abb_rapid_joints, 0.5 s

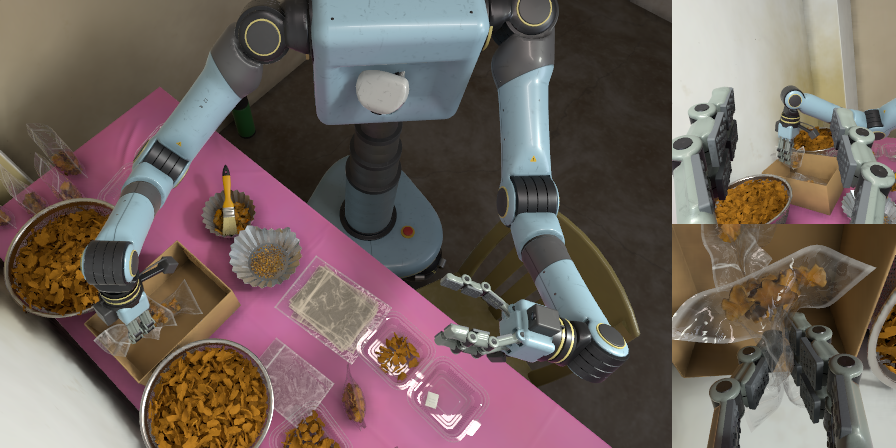R joints 36 44 94 37 -111 43, 524 -517 121, 22 -13 -97, 69 72 5, 3. L joints 66 -2 55 110 -95 -73, 599 6 422, -25 -92 29, -96 20 -20, 66. Torso joints 335. Camera 786 -150 1081, -43 2 -90, 6 100 0
T_ROB_R: MoveAbsJ [35.9,44.0,93.7,36.7,-110.5,43.0], vmax, fine, tool0;
T_ROB_R: g_MoveTo 2.6;
T_ROB_L: MoveAbsJ [66.2,-2.4,55.4,109.8,-94.5,-73.0], vmax, fine, tool0;
T_ROB_L: g_MoveTo 66.3;
Set_torso [335.1];

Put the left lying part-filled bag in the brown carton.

T_ROB_R: MoveAbsJ [29.4,42.7,94.9,35.8,-109.8,44.5], vmax, fine, tool0;
T_ROB_R: g_MoveTo 5.3;
T_ROB_L: MoveAbsJ [66.2,-2.4,55.3,109.9,-94.5,-73.0], vmax, fine, tool0;
